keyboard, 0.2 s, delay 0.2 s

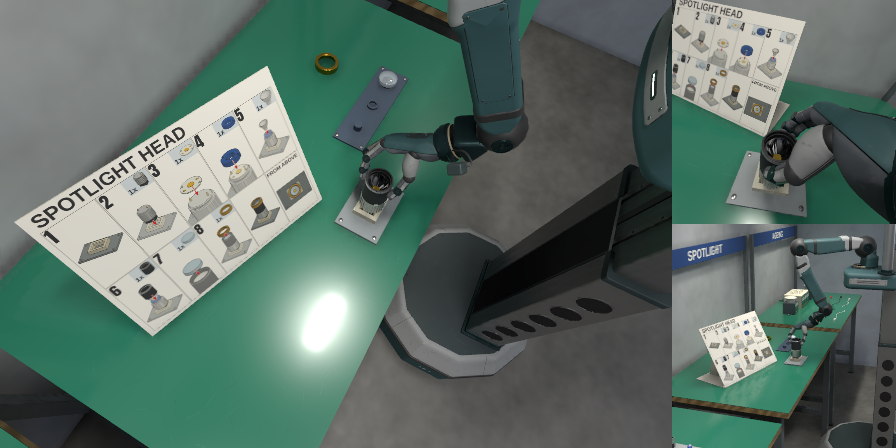R 134 647 369, -34 86 -37, -74 0 67, 48, tips 14 15 124, 25 77 125, 6 78 125. Camera 757, 7 92 40, 100 -8 0

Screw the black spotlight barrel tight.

> d1 k3 e2 j4 x15
